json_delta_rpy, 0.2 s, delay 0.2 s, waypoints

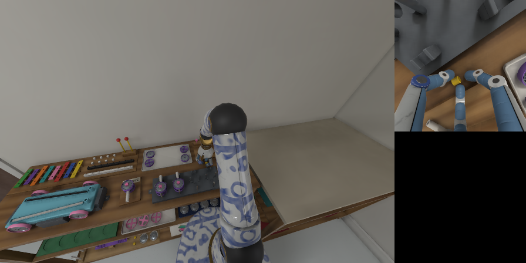R 490 -24 797, 0 0 -100, 91 42 0, 23, tips 0 -20 147, 15 9 146, -18 10 147. Base. Camera 22 132 1486, 73 -17 -66, -22 -98 0

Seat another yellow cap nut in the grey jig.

{"arm": {"position": {"x": 0.0, "y": 0.0, "z": 2.0}, "grip": 0.18, "thumb": {"thumb_x": 0.0, "thumb_y": -0.4, "thumb_z": -0.1}, "index": {"index_x": 2.3, "index_y": 1.1, "index_z": 0.6}, "middle": {"middle_x": 0.0, "middle_y": 0.5, "middle_z": 0.0}}, "base": {"forward": 0.0, "left": -0.8, "turn_left": 0.0}}
